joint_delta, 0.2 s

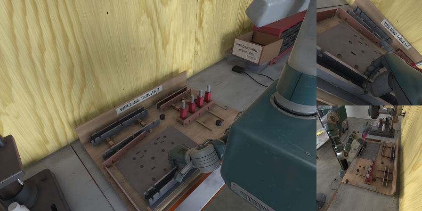R joints 25 29 -82 131 -17 -105 82, 333 -3 58, 13 -5 -99, 99 -9 14, 12, tips 14 31 124, 23 57 126, 6 58 125, -10 43 56, -22 42 51. Torso joints 796. Base. Camera 22 350 749, 58 -53 -62, -70 -71 -6

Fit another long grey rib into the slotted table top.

R514495511518514479487501t501501500i501503500m500501501r500498505l500498505 B500500500
